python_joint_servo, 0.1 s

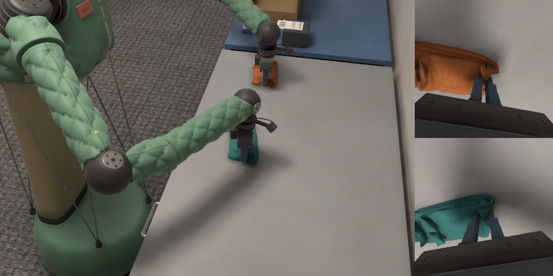R joints 60 40 -79 106 65 -87 50, 705 -130 800, 0 0 -100, 24 -97 0, 22. L joints 49 57 -66 110 65 -85 58, 685 325 799, 1 0 -100, 16 -99 0, 8. Torso joints 716. Base. Camera 961 -1401 1919, -22 74 -63, 96 28 -1
right.servo_j([1.044, 0.704, -1.385, 1.852, 1.141, -1.517, 0.875])
right.gripper.move(0.022)
left.servo_j([0.851, 0.993, -1.156, 1.912, 1.141, -1.491, 1.017])
left.gripper.move(0.008)
torso.move(0.716)
base.move(0.000, 0.000, 0.000)

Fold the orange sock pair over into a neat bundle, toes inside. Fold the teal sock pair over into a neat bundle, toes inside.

right.servo_j([1.044, 0.692, -1.389, 1.851, 1.137, -1.528, 0.886])
right.gripper.move(0.012)
left.servo_j([0.844, 1.004, -1.155, 1.910, 1.140, -1.485, 1.016])
